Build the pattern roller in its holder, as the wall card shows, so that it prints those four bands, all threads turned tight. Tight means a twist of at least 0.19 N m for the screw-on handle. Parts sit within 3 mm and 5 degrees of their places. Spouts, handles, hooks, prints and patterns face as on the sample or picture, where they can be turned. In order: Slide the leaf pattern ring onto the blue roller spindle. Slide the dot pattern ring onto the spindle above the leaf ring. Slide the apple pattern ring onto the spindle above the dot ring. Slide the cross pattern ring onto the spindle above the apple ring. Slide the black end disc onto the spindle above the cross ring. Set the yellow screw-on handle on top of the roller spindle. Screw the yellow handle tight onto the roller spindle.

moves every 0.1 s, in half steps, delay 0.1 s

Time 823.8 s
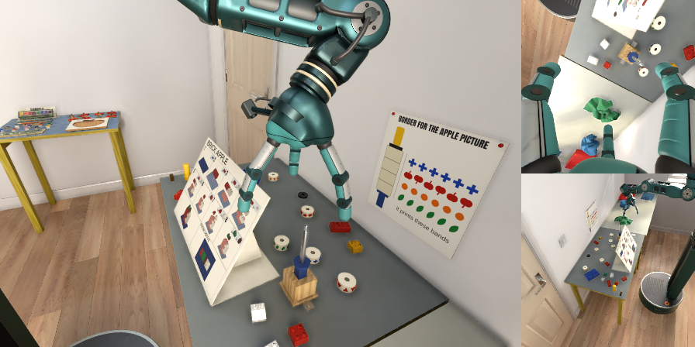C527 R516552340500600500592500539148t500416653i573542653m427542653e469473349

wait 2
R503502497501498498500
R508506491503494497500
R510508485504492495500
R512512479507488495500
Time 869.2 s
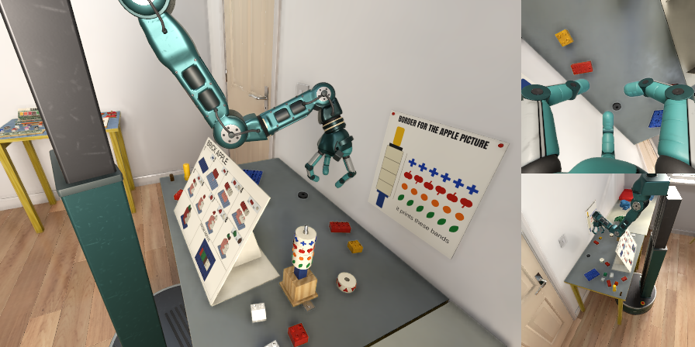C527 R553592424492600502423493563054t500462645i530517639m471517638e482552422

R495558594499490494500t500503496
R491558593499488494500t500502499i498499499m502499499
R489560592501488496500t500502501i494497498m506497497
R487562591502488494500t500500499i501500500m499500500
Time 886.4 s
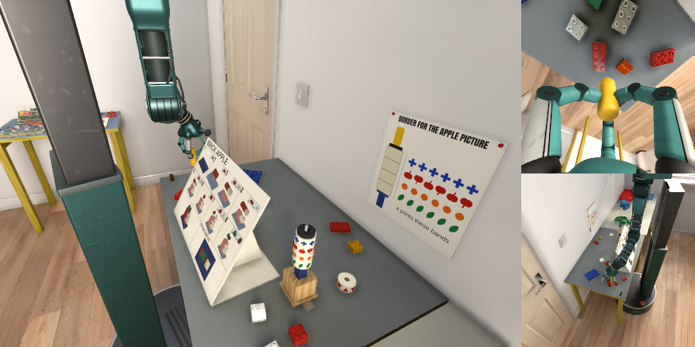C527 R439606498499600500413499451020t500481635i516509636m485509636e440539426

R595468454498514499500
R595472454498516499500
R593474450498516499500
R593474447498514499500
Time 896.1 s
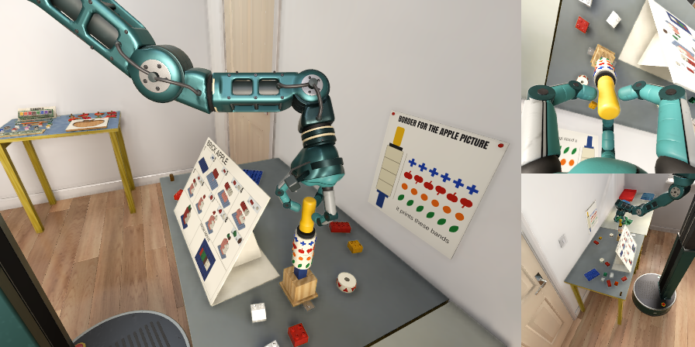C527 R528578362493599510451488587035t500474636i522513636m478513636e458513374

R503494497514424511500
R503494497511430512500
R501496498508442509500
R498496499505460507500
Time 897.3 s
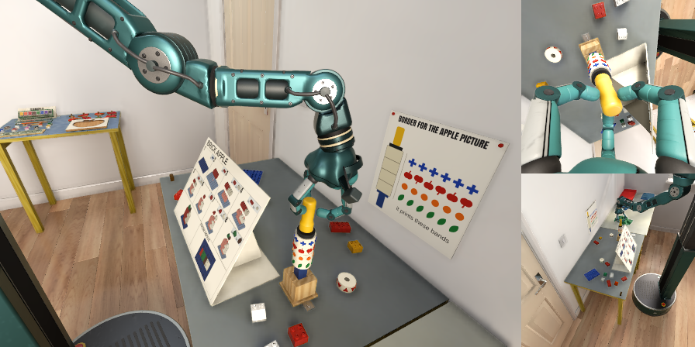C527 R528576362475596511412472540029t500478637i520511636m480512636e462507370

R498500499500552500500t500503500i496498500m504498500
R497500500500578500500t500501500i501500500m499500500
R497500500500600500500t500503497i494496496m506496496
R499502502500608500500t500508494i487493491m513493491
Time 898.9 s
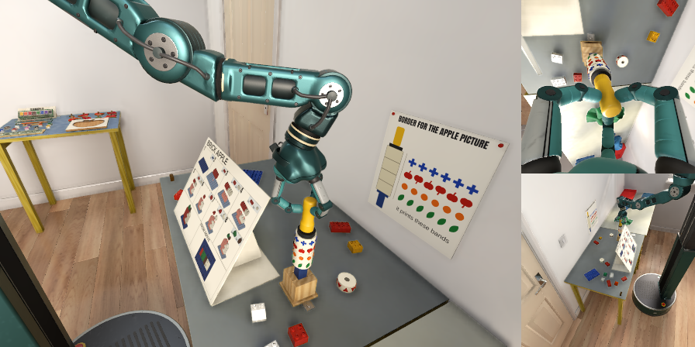C527 R529577362527596495595473483022t500481636i517510636m483510636e466503369

R501498498500610497500
R500500500498610499500
R500500500500610500500
R501500498501610498500
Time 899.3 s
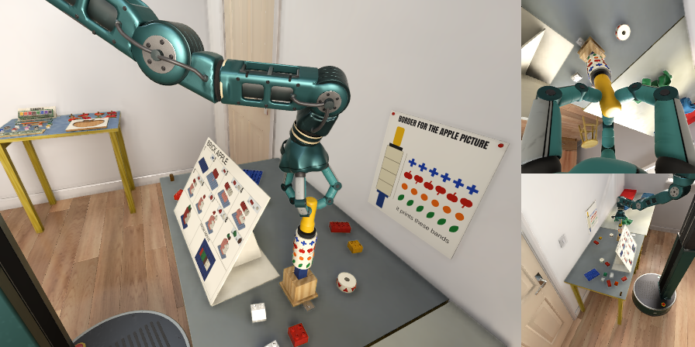C527 R529577361512596475543472414022t500481636i517510636m483510636e465503369

R501500498500610497500
R501500498498610499500
R500498500500606500500
R498498499500588500500
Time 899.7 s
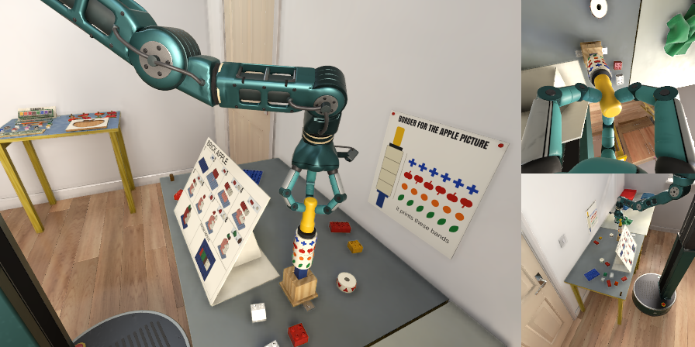C527 R528577361493596473474472407022t500481636i517510636m483510636e464505369

R498498499498566499500
R498498499498536499500
hold
hold
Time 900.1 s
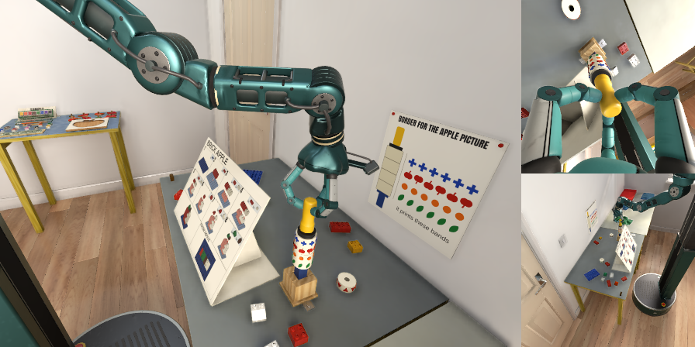C527 R528577361481596481432473432022t500481636i517510636m483510636e462507369

R499498502499500502500
hold
Rt500506496i492495495m508495495
R500498500499504502500t500500501i499500500m501500500
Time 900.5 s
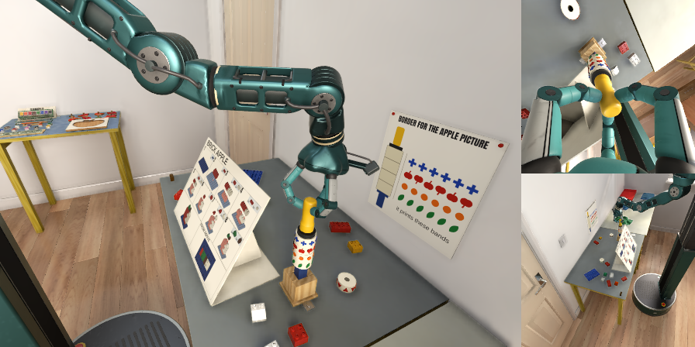C527 R528577361481596481432473432022t500481636i517510636m483510636e462507369

R500496500499508502500t500499500i501500500m499500500
R500498500500508500500t500498500i501501500m499501500
R500500500500492500500t500497499i501501499m499501499
R497498500500464500500t500497499i502501499m498501499
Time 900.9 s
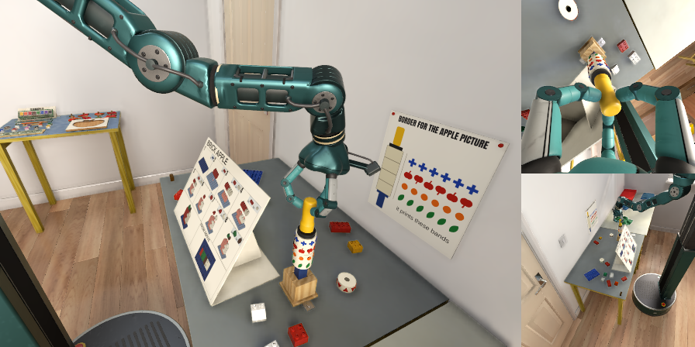C527 R528576361480596481429472435025t500480636i518511637m481511637e463507369

R497498500500432500500t500497500i502501499
R497500500500408500500
R499500502500394500500i501501500
R499502502500388500500i501500501
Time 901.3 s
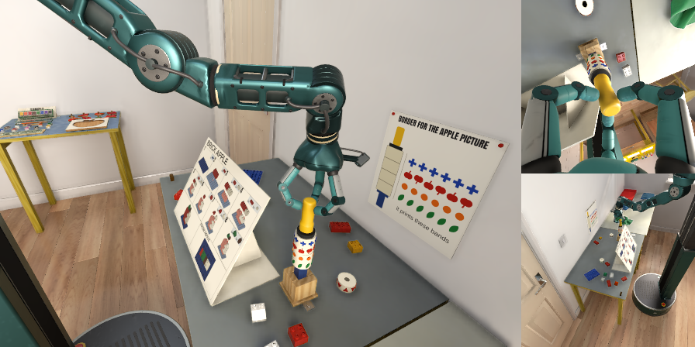C527 R528576361493596473476472407031t500476636i520512635m480512636e463506369

R500500500500388500500m500500501
R500500500500388500500
R498500499500388500500
R498498499500388500500
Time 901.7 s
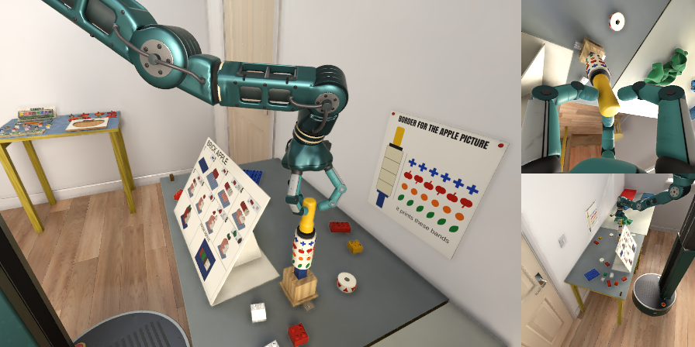C527 R528577361516596477554472421032t500476636i521512636m479512637e464504369

R500498500499388502500m499500500
R500500500499388502500
R500500500500388500500
R502500501500388500500
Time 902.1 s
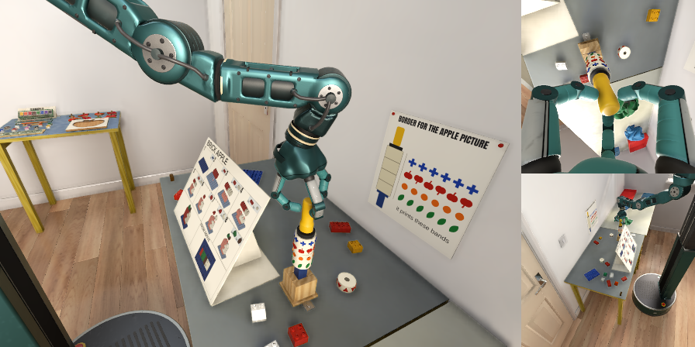C527 R529576361528596497595472489032t500476636i521512636m479512637e465503369

R500500503500388500500
R499500502500386500500
R500500500499386502500
R502500501497388500500
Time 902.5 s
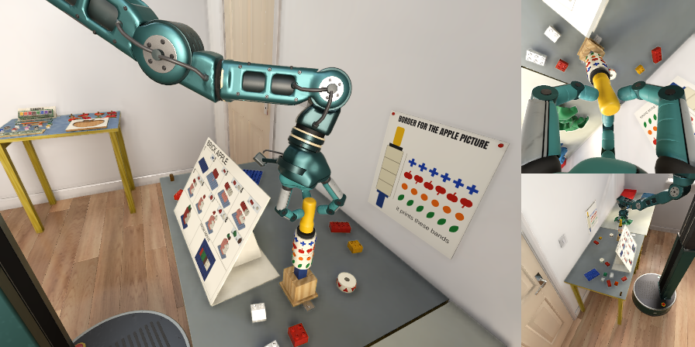C527 R529576362523596517577472557032t500476636i521512636m479512637e465503369

R502500501498388499500
R500500500500388500500
R500500500500388500500
R500500500500388500500
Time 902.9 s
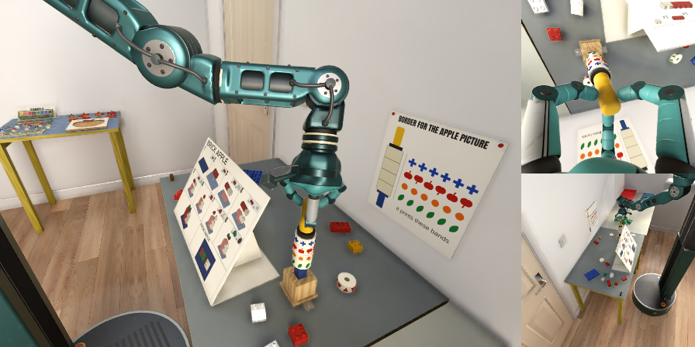C527 R528576362502596528508472596032t500476636i521512636m479512637e464505370

R499500502500388500500
R500500500500388500500
R500500500500400500500
R500500500500420497500
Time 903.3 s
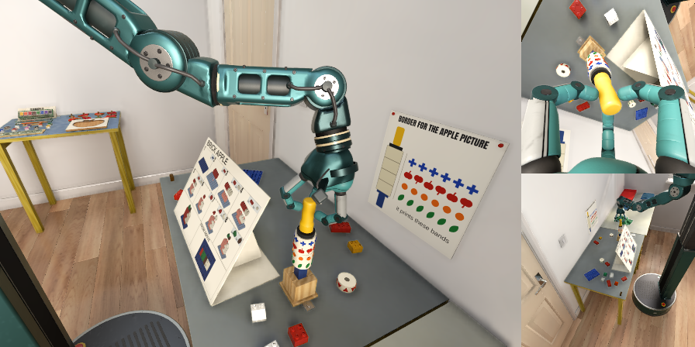C527 R528576362480596520433472569032t500476636i521512636m479512637e463506370

R500500500500448497500
R498500499500478500500
hold
R500500500
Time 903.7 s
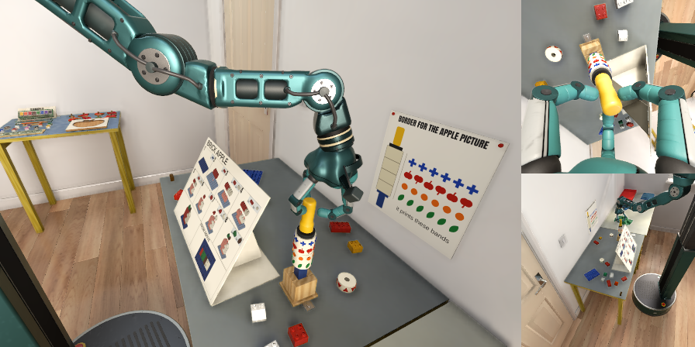C527 R528576362474596510411473536032t500476636i521512636m479512637e462508370

hold
R500500500500500500500
R500500500500502500500t500505500i496498500m505497500
R499500502500504500500
R500500500500506500500i496498500
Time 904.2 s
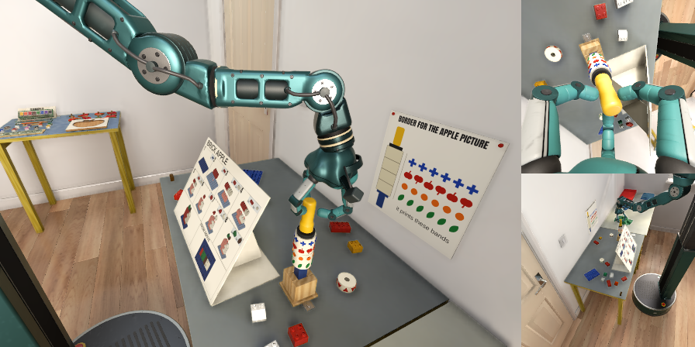C527 R528576362474596510411472537028t500478636i520511636m481511637e462507370

R500502500500508500500t500503501i500500499m500500499
R500502500500520500500t500498500i499500499m501499499
R498500499500542500500t500503498i493496496m508496496
R497500500500566500500t500507494i486492492m514492491
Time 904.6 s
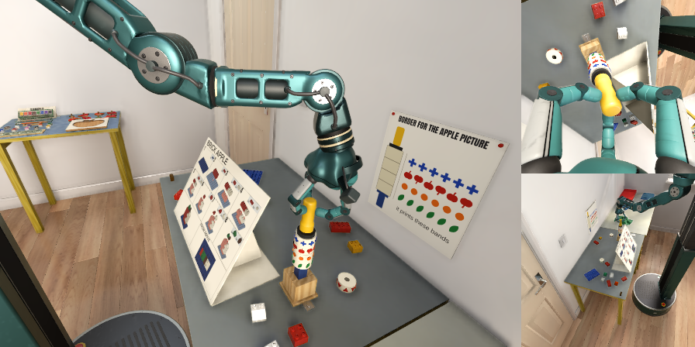C527 R528577362476596514417472548025t500480636i519511636m482510637e462507370

R497500500500590500500t500512492i483490488m518490487
R500500500500606500500i484491489
R500500500500610500500
R499498502502610501500t500508495i489494493m512493492
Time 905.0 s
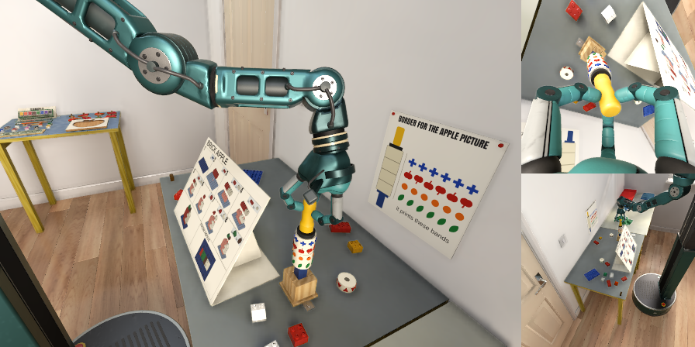C527 R528577362491596526467473590022t500480636i517510635m484509636e463507370

R499498502502610501500
R500500500502610501500
R499500502500610500500i490494493m511493492
R499500502500610500500t500509494i488493492m513492491
